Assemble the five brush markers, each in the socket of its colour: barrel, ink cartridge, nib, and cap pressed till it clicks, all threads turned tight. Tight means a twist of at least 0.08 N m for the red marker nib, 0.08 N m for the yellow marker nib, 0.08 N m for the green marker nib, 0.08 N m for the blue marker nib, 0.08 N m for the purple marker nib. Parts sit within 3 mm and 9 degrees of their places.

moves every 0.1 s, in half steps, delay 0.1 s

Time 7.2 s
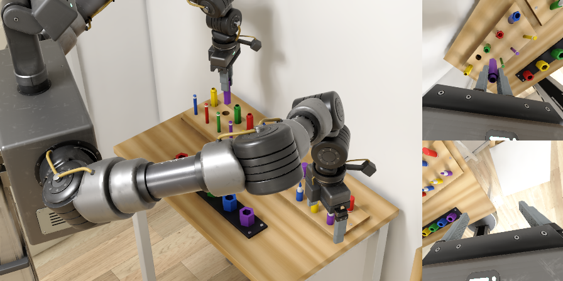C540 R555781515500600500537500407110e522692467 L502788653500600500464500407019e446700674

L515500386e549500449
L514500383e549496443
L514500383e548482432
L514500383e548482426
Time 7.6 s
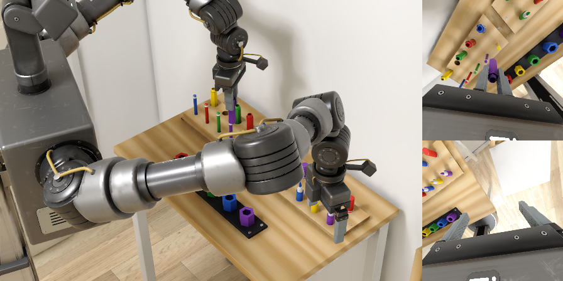C540 R555781515500600500537500407110e522692467 L505788629500600500464500407019e456699663

L514500383e548492424
L513500387e546502426
L515500386e543504421
L515500388e540506416
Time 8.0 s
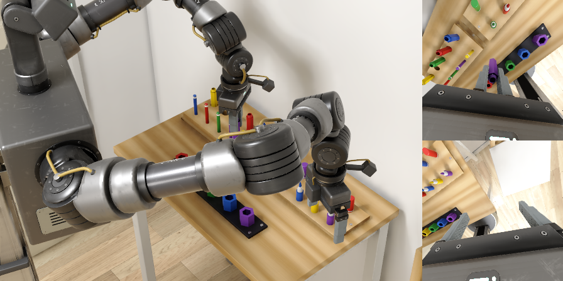C540 R555781515500600500537500407110e522692467 L508788605500600500464500407019e466696647

L514500383e538506409
L513504385e534510408
L514520390e533524405
L514542396e530538407
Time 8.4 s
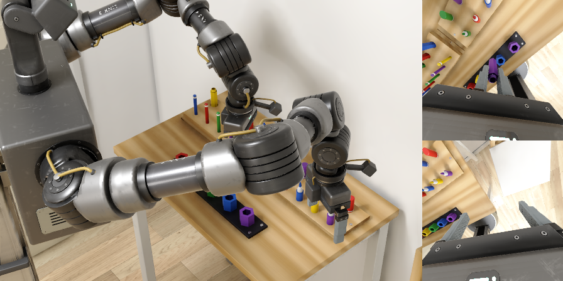C540 R555781515500600500537500407110e522692467 L511789581500600500464500407019e474698629

L512566412e526550416
L509580430e522568437
L505564460
L500536484
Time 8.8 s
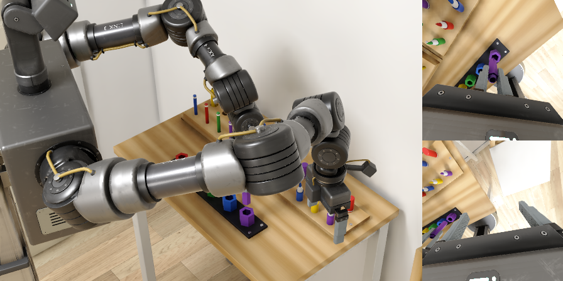C540 R555781515500600500537500407110e522692467 L513802564499600500464500407019e480708611

hold
L498502501
hold
hold
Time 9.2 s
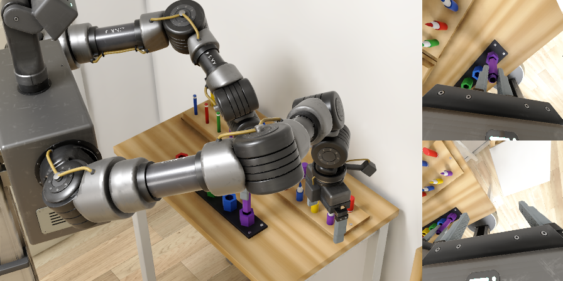C540 R555781515500600500537500407110e522692467 L513805563500600500464500407019e481712610

hold
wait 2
L499502502
L499508502
L499516502
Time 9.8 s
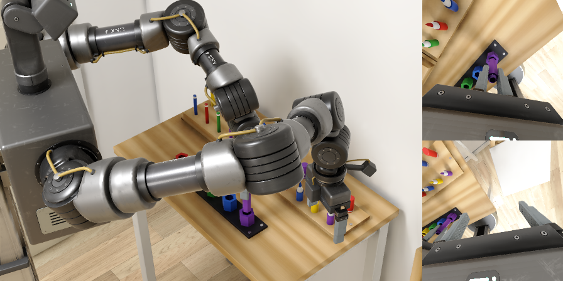C540 R555781515500600500537500407110e522692467 L513805563500600500464500407019e481712610

L500522500
L498534499
L498542499
L500538500
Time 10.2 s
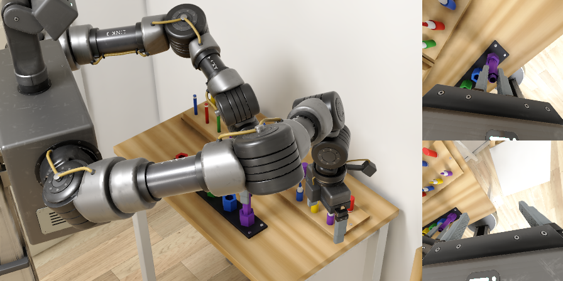C540 R555781515500600500537500407110e522692467 L513810563500600500464500407019e481716609

L500528500
hold
hold
L500502500
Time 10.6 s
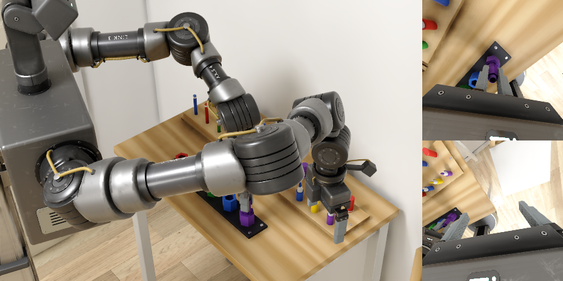C540 R555781515500600500537500407110e522692467 L513816563500600500464500407019e481720609

hold
hold
L500502500500500500515
hold
hold
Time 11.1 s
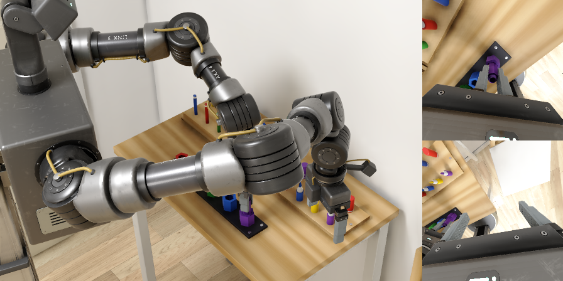C540 R555781515500600500537500407110e522692467 L513816563500600500464500407025e481720609

hold
L499492502
L498480501
L500460500
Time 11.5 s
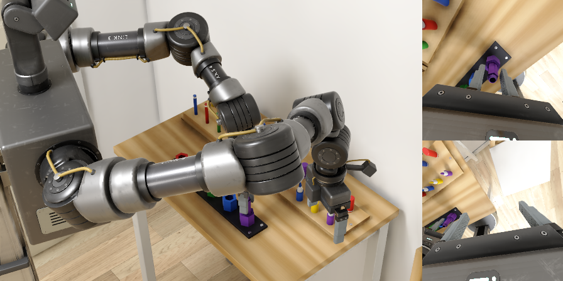C540 R555781515500600500537500407110e522692467 L513815564500600500464500407034e481720609

L500440500
L502438509
L503458526e494466523
L508480554e493478540
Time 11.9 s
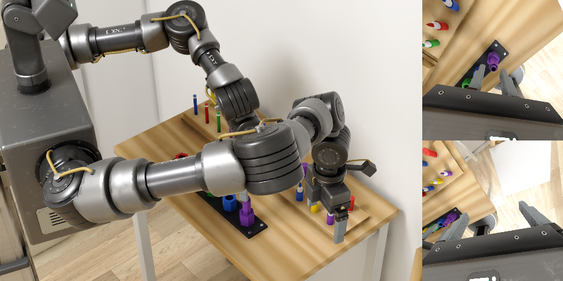C540 R555781515500600500537500407110e522692467 L513804565500600500464500407034e481713611

L514494583e490484557
L519500605
L520500616
L519498617
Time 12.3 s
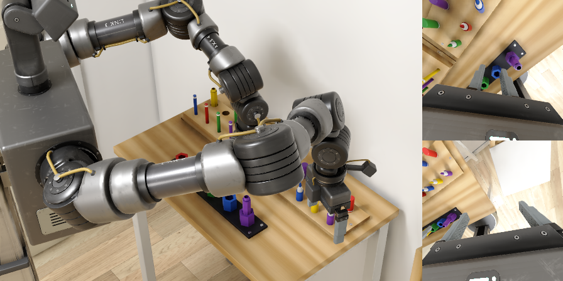C540 R555781515500600500537500407110e522692467 L516803582500600500464500407034e479710622

L520500616
L518500613
L518500613e479492554
L520500616
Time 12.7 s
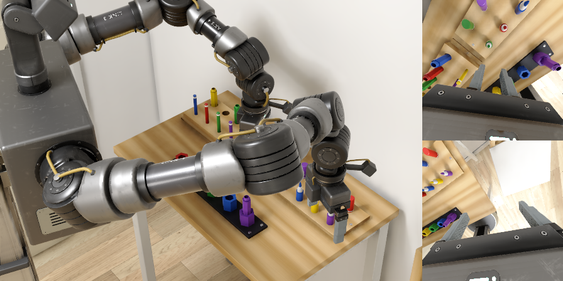C540 R555781515500600500537500407110e522692467 L520803606500600500464500407034e474709637

L520500616
L518500607
L518500600
L513506578
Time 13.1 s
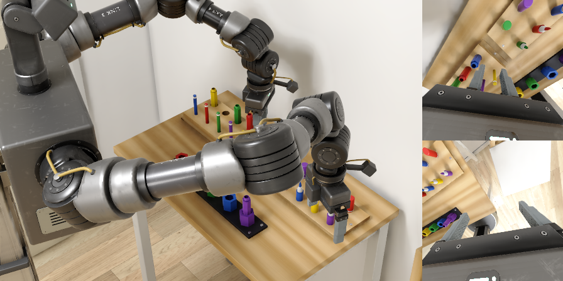C540 R555781515500600500537500407110e522692467 L525803629500600500464499407034e470709646

L507516543
L503518519
hold
L500504500
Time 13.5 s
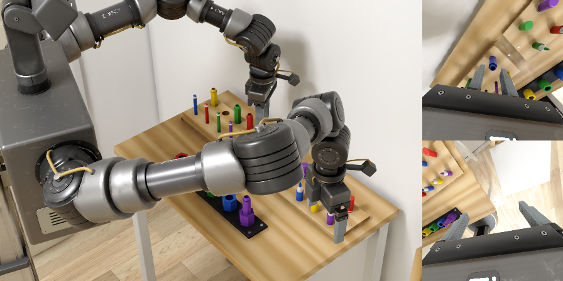C540 R555781515500600500537500407110e522692467 L526806638500600500464500407034e470712649

hold
hold
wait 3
L500506500
L500518500
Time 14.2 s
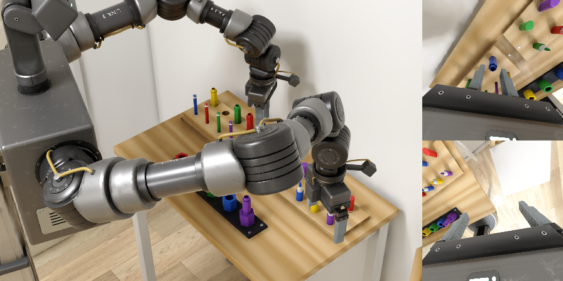C540 R555781515500600500537500407110e522692467 L526806637500600500464500407034e470712649

L500536500
L500548500
L500542500
L500528500
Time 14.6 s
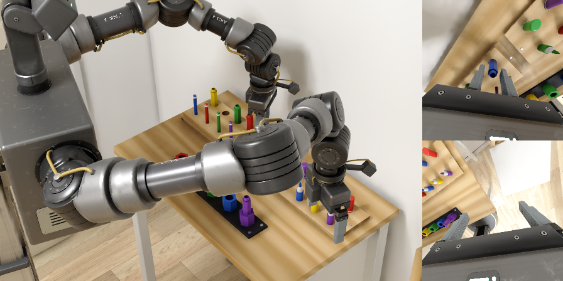C540 R555781515500600500537500407110e522692467 L526814637500600500464500407034e470717648

L500512500
hold
hold
L501500498500500500479
hold
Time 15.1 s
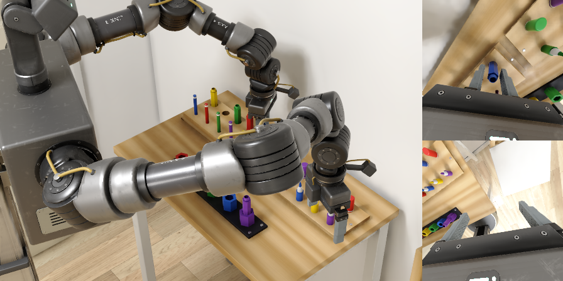C540 R555781515500600500537500407110e522692467 L526816637500600500464500407034e471719648

hold
hold
hold
hold
L500492500500500500493e500486500
